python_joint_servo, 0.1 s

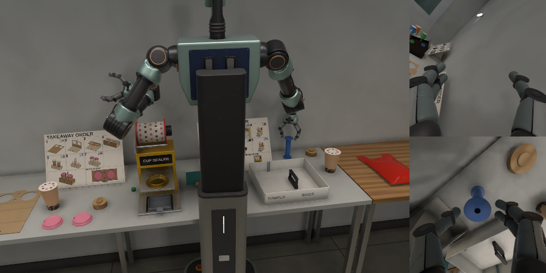R joints 22 24 55 23 -80 103, 505 -454 904, 0 0 -100, -45 -89 0, 63, tips 0 -40 145, 12 39 146, -12 39 147. L joints -24 36 135 -65 -101 -148, 333 534 1303, 22 97 10, 66 -22 72, 115, tips 0 67 145, 12 -65 147, -12 -65 147. Torso joints 931. Base. Camera -1314 91 1760, 91 -2 -42, -3 -100 -3
right.servo_j([0.386, 0.424, 0.962, 0.401, -1.390, 1.794])
right.gripper.move(0.063)
right.move_thumb(0.000, -0.040, 0.145)
right.move_index(0.012, 0.039, 0.146)
right.move_middle(-0.012, 0.039, 0.147)
left.servo_j([-0.425, 0.625, 2.361, -1.139, -1.762, -2.589])
left.gripper.move(0.115)
left.move_thumb(0.000, 0.067, 0.145)
left.move_index(0.012, -0.065, 0.147)
left.move_middle(-0.012, -0.065, 0.147)
torso.move(0.931)
base.move(0.000, 0.000, 0.000)

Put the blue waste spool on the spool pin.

right.servo_j([0.390, 0.420, 0.944, 0.395, -1.374, 1.790])
right.gripper.move(0.064)
right.move_thumb(0.000, -0.041, 0.145)
right.move_index(0.012, 0.039, 0.147)
right.move_middle(-0.012, 0.040, 0.147)
left.move_thumb(0.000, 0.066, 0.145)
